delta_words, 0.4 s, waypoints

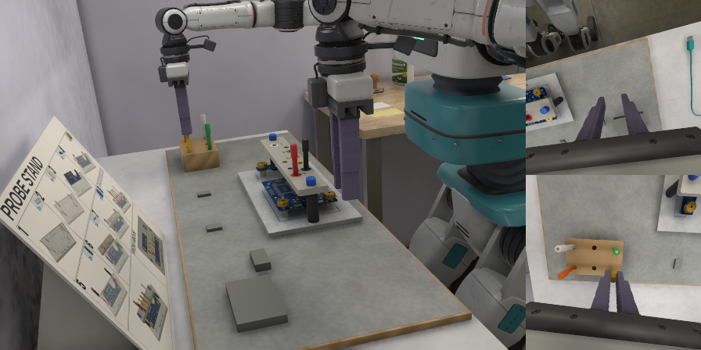R -221 342 1286, 0 100 -1, 11 -1 -99, 11. L 94 296 719, 0 100 0, 11 0 -99, 34. Base. Camera 461, -3 35 94, 100 9 0

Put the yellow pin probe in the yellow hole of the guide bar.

R right 6 up 88 near 5 tipaway 0 close 11 L right 1 B500500500
